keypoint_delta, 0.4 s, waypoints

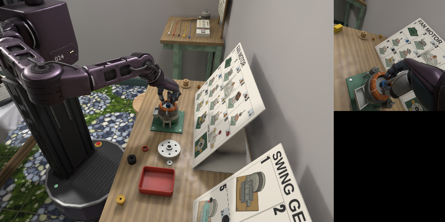R 7 473 645, 0 100 0, 92 0 40, 22, tips 13 22 104, 20 56 105, 5 58 105, -8 35 53, -18 34 48. Base. Camera 578, 0 63 78, 100 0 0

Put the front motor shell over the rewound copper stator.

R500493500487500494514500506t500488500i500512500m500511500r500499502l501499502 B500500500
